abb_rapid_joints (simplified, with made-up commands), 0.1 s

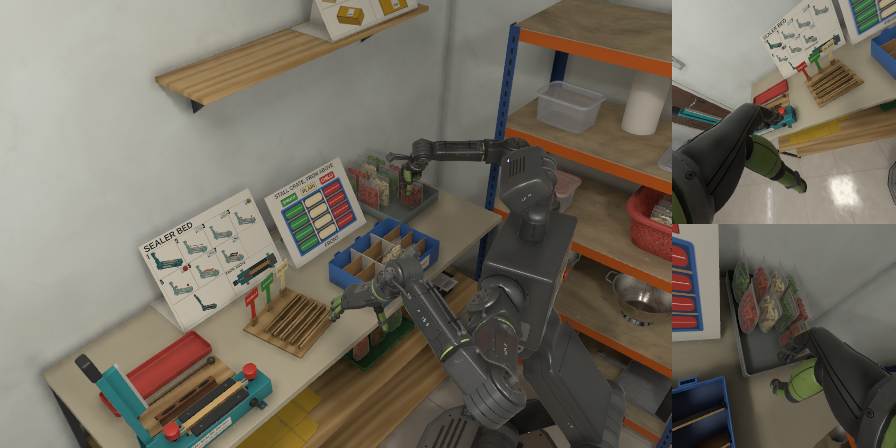R joints 92 65 -90 95 59 -86 87, 527 -430 174, 0 10 -99, 57 -82 -8, 33, tips 15 23 124, 24 71 126, 6 71 125, -10 40 66, -21 39 59. L joints 51 113 -16 131 106 -74 33, 308 359 345, 0 0 -100, -100 0 0, 96, tips 15 12 123, 21 -106 124, 4 -106 125, -13 -107 122, -28 -104 102. Torso joints 401. Base. Camera -142 1234 1361, 40 -69 -60, -88 -48 -4
T_ROB_R: MoveAbsJ [92.1,65.5,-89.8,95.0,59.0,-86.2,86.5], v10, fine, tool0;
T_ROB_R: g_MoveTo 33.3;
T_ROB_R: Set_thumb [15.1,22.7,124.1];
T_ROB_R: Set_index [23.7,70.8,125.7];
T_ROB_R: Set_middle [6.2,71.1,125.2];
T_ROB_R: Set_ring [-9.8,40.0,66.0];
T_ROB_R: Set_little [-21.2,39.4,59.1];
T_ROB_L: MoveAbsJ [50.5,113.0,-16.3,131.4,106.1,-74.2,33.2], v10, fine, tool0;
T_ROB_L: g_MoveTo 96.0;
T_ROB_L: Set_thumb [15.0,12.0,123.1];
T_ROB_L: Set_index [21.1,-105.7,124.2];
T_ROB_L: Set_middle [4.0,-106.2,125.3];
T_ROB_L: Set_ring [-12.6,-106.9,121.5];
T_ROB_L: Set_little [-28.2,-104.4,102.2];
Set_torso [401.5];
Set_base [0.0,0.0,0.0];

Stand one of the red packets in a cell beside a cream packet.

T_ROB_R: MoveAbsJ [91.9,63.5,-90.0,87.2,57.3,-88.5,88.8], v400, fine, tool0;
T_ROB_R: g_MoveTo 33.4;
T_ROB_R: Set_thumb [15.0,22.7,124.5];
T_ROB_R: Set_middle [6.2,71.2,125.3];
T_ROB_R: Set_ring [-9.8,40.4,65.5];
T_ROB_R: Set_little [-21.4,39.8,58.9];
T_ROB_L: MoveAbsJ [50.7,113.0,-16.8,131.6,106.0,-74.0,33.3], v20, fine, tool0;
Set_torso [403.2];
Set_base [0.1,0.1,0.0];
